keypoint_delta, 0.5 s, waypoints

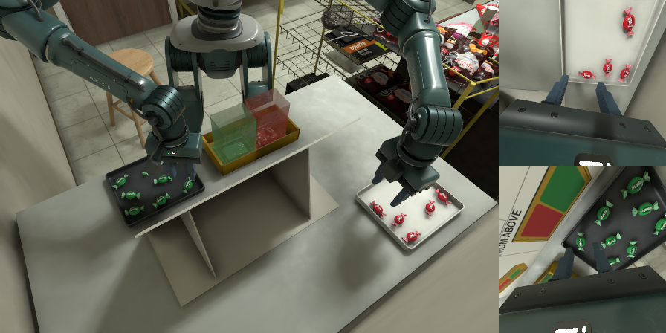R -151 589 408, 0 100 -1, -100 0 6, 36. L 313 575 357, -1 100 1, 41 1 -91, 53. Base. Camera 652, 1 81 59, 100 -1 0

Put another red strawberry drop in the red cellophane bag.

R500500500 L499515489504498499497500496 B500500500
